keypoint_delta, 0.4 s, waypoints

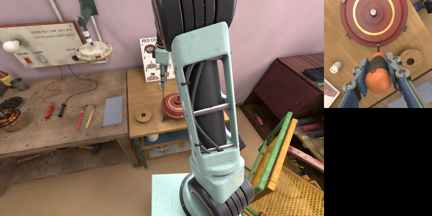R 10 444 541, 0 100 -1, -19 -1 -98, 31. Base. Camera 669, 0 78 62, 100 0 0

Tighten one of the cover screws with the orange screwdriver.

R498500500475499467524500536 B500500500
